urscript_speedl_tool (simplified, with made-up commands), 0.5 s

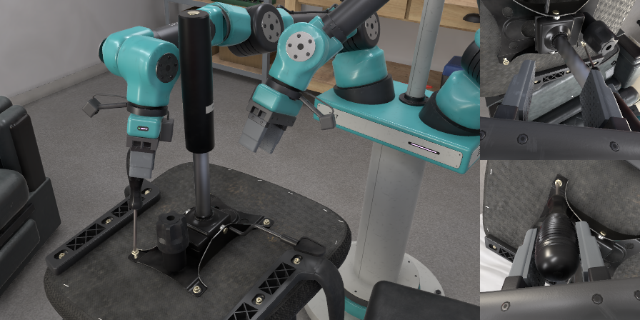R -178 477 743, -15 97 -21, -7 21 98, 33. L 33 450 782, -42 87 -26, -54 -47 -70, 49. Camera 1450, 0 53 85, 100 0 0

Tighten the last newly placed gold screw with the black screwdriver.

right: speedl(in_tool([-0.003, -0.001, 0.000, -0.01, -0.01, 2.00]), a=5)
right: rq_move(255)
left: speedl(in_tool([0.000, 0.000, 0.000, 0.00, 0.00, 0.00]), a=5)
left: rq_move(122)
